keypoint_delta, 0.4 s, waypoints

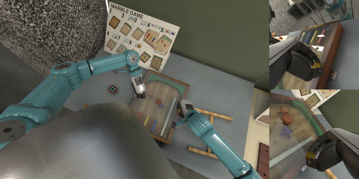R 247 735 193, 1 100 0, 11 0 99, 18, tips 12 30 124, 24 61 125, 7 64 125. L 26 736 294, 1 100 0, -49 1 87, 16, tips 18 -31 124, 23 -61 125, 5 -63 125. Base. Camera 808, 1 92 40, 100 -1 0

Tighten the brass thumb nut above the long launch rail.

R501500500501500519498499483t513528489i497487495m499486494 L500500500507500488491500513t493474489i498510497m501512495 B500500500
